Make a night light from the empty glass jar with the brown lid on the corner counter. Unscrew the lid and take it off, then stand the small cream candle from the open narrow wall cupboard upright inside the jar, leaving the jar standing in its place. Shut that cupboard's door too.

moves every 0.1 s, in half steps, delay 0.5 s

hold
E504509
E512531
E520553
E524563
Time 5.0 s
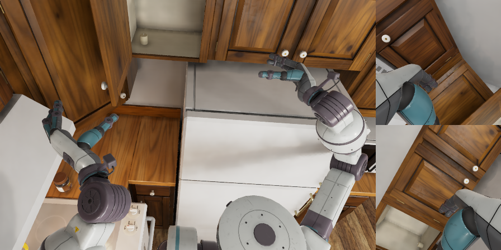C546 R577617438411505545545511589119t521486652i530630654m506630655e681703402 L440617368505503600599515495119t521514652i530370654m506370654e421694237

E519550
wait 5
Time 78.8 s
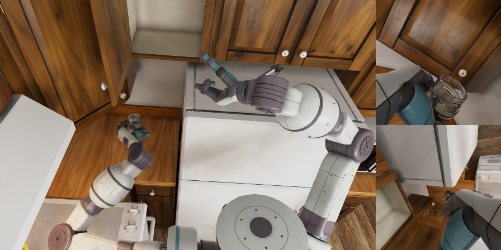C546 R517616420425486565493599514082t521488652i522626654m508554593e647656391 L444739466516539591597508479067t521485653i529399655m506396655e395778336

R435502497468504524500 L408582471504486504500e528552415
R432504503468504524500 L407584469501488501500e528544418
R431506507469506526500 L405582471497490500500e525534424
R431506513469506526500 L404582472496490499500e522526432
R431506513470506527500 L404580472494492497500e518518439
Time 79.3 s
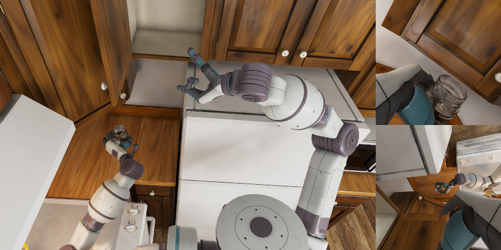C546 R503617421428491569477597488082t521488652i522626654m508554593e635655395 L424758463503534594599511493067t521485653i530399655m506396655e402798319

R432506514470508527500 L402580471493494496500e515512445
R431504510472508528500 L401576469493494493500e514506452
R429504506472508528500 L401572469493494493500e510500459
R431508505472506528500 L399572468493492493500e507500465
R431510505472506528500 L398572467493492493500e506498469
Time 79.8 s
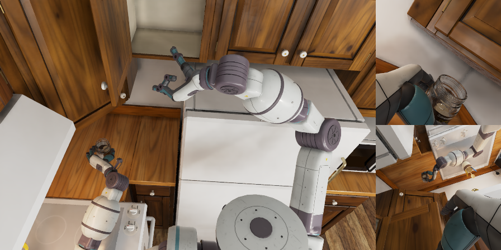C546 R486618423433497575456582464082t521488652i522626654m508554593e621657399 L399780456494535593599511502067t521485653i530399655m506396655e408806299

R431508505472506528500 L398568467494492494500e504496473
R429506506473508530500 L398566464496494493500e503494475
R428508507475508531500e460504500 L398566458496496493500e501492476
R426508506478506531500e470486485 L399562457e498488476
R436504507480506528500e483470472 L416560462499500499500e499490482
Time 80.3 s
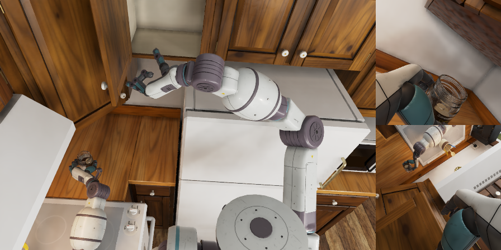C546 R468620426439502580435557449082t521488652i522626654m508554593e608659402 L372800449492541591600505506067t521484653i530399655m506396655e410807289

R452506509485504521500e490468470 L448566473499500499500e506504491
R470502504490502516500e496474476 L476558487e513518501
Re501488487 L494548497e516524507
L503534500
R506498503 L504514501
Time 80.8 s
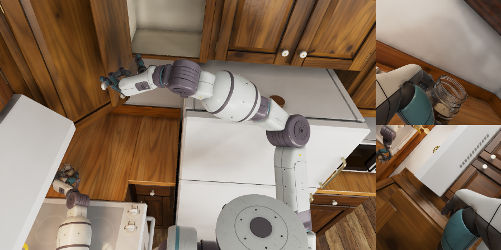C546 R449622428444506583420525445082t521488652i522626654m508554593e599656399 L346817439492544589600501509067t521484653i530399655m506396655e410804283

hold
L501498499
hold
hold
hold
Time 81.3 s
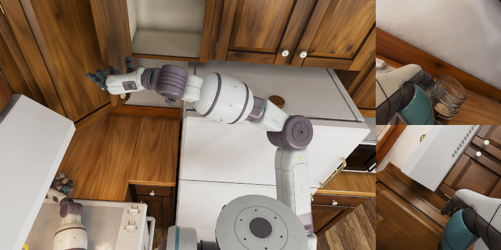C546 R443623429445507583418514445082t521488652i522626654m508554593e598653396 L341831437492545589600500509067t521484653i530399655m506396655e413808283

R504498501 L503494500
L504494499
hold
R501500499
hold
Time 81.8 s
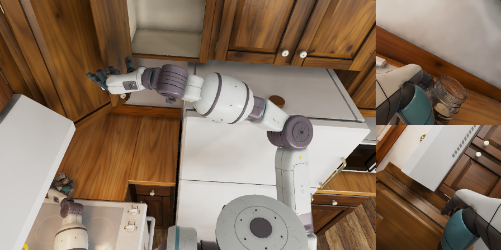C546 R443623429445507583418514445082t521488652i522626654m508554593e598653396 L341831437492545589600500509067t521484653i530399655m506396655e413809283

hold
L500502500
L501506499
L501508499
L501508499
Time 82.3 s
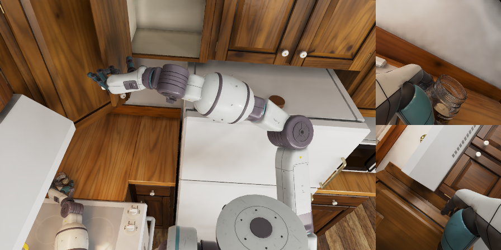C546 R443623429445507583418514445082t521488652i522626654m508554593e598653396 L341830437492545589600500509067t521484653i530399655m506396655e413809283

L500510500
L501510499t505464493
L501498499
hold
L500496500
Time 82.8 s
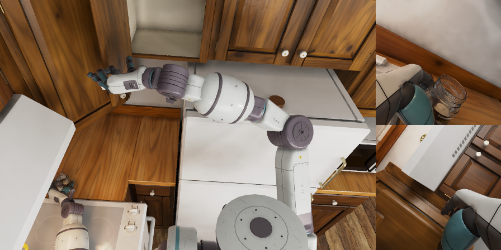C546 R443623429445507583418514445082t521488652i522626654m508554593e598653396 L342832437492545589600500509067t521484653i530399655m506396655e414810283

hold
hold
hold
L500500500t502468495i499519498m500511499
Lt501487499i499508500m500505500
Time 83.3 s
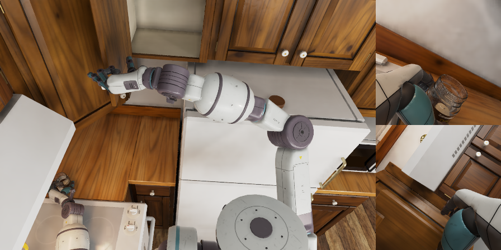C546 R443623430445507583418514445082t521488652i522626654m508554593e598653396 L342833437492545589600500509067t523485653i530399655m506396655e414810283

Lt500501500i501500500m501500500
Li500499500m500499500
Lm500499500
Lt501500500i500499500m500499500
Lt501501500i500498500m500498500
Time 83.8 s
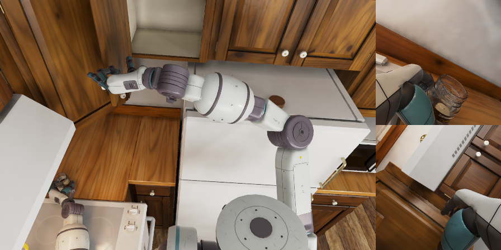C546 R443623429445507583418514445082t521488652i522626654m508554593e598653396 L342833437492545589600500509068t522485653i530399655m506396655e414810284

Lt500506500i500494500m500494500
Lt499510500i500491500m500491500
Lt499510500i500490500m500490500
Lt499509500i500490500m500490500
Lt500507500i500492500m500491500
Li500496500m500495500
Lt500502500m500499499
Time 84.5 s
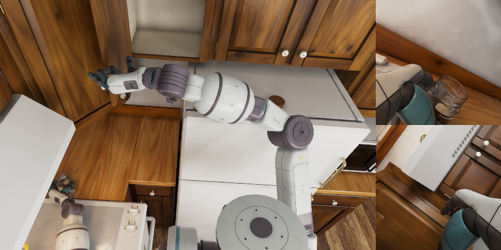C546 R443623429445507583418514445082t521488652i522626654m508554593e598653396 L342833437492545589600500509079t523491653i530393655m506390655e414810283

L500498500m500502500
L501494484m500503500
L503490466m500503500
L505484443e507484445
L507476431e510478433
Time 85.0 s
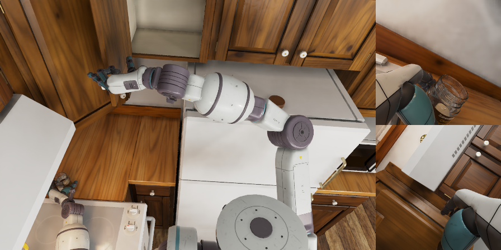C546 R443623429445507583418514445082t521488652i522626654m508554593e598653396 L342833437492545589600500509105t522504653i530380655m506378654e414810283

L514462429e510470428
L518444436
R506500491 L521430445
R513500484 L524424450e500458443
R517498477 L527420456e500456446
R518498473 L527422459e501458450
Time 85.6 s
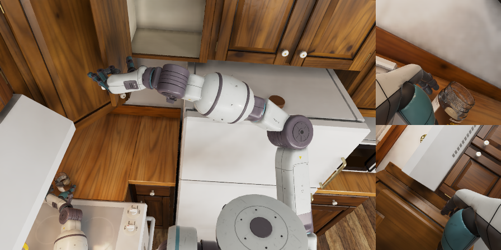C546 R443623429445506583418514445082t521488652i522626654m508554593e598653396 L343828423492545589600500509103t521504653i530380655m506381654e417806270

R517496472 L521436467e503468463
R514500477 L514456474e503478475
R507500487 L507476487e501486484
hold
R499500501
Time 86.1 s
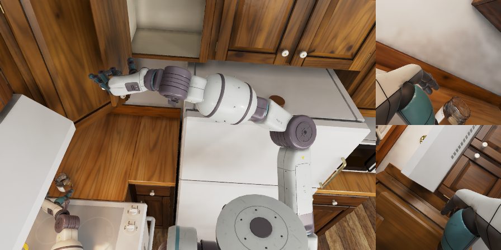C546 R446623426445506583418514445082t521488652i522626654m508554593e602651395 L349811411492545589600500509103t521504653i530380655m506381654e418796255

hold
hold
hold
R501498499
R500498497
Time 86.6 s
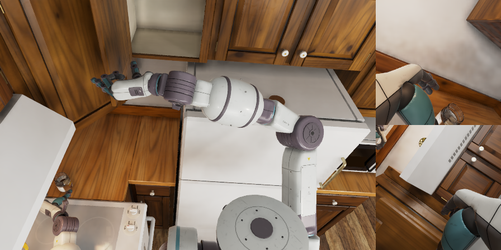C546 R448622422445506583418514445082t521488652i522626654m508554593e604650394 L352803407492545589600500509103t521504653i530380655m506381654e418793251

R499500499
hold
hold
hold
hold
